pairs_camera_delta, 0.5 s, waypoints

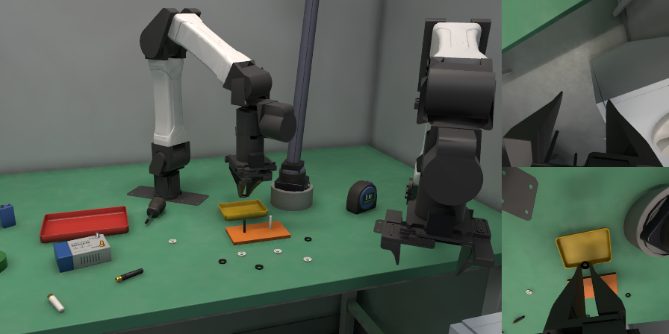R -16 55 1051, -1 95 32, 95 -9 29, 14. L 245 131 660, -2 94 33, 94 13 -30, 75. Camera 443, 1 -95 -32

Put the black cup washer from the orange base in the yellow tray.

R: position x=-2 y=+32 z=+24 rotation rx=+0.2 ry=+0.0 rz=+0.4 grip=-2 | L: position x=+0 y=+0 z=+0
